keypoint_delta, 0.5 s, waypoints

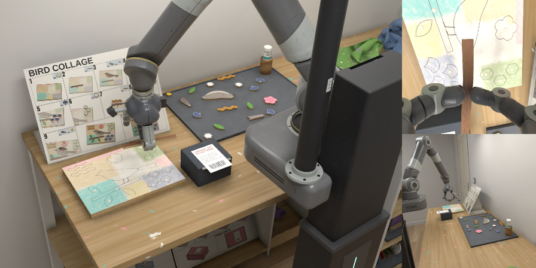R -141 1003 1301, -2 100 9, -33 -10 94, 6, tips 0 -17 158, 30 100 173, 0 12 160, -30 104 172. Base. Camera 1136, 2 60 80, 100 -3 0

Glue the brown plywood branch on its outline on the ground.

R424550412495499503489501489t500501498i500500500m500495498r500500500 B500500500
